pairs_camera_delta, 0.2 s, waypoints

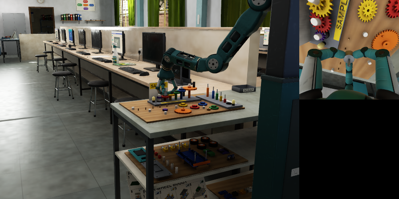R 88 -29 1725, -3 96 27, 23 27 -94, 21, tips 0 -19 135, 16 9 136, -16 9 136. Base. Camera 1241, 0 -97 -24

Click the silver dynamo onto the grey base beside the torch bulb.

position x=+59 y=+2 z=+6 rotation rx=-0.4 ry=+12.8 rz=+2.2 grip=-15 thumb thumb_x=+0 thumb_y=+8 thumb_z=-4 index index_x=-14 index_y=-9 index_z=-10 middle middle_x=+14 middle_y=-9 middle_z=-10 | base forward=+0 left=+0 turn_left=+0.0
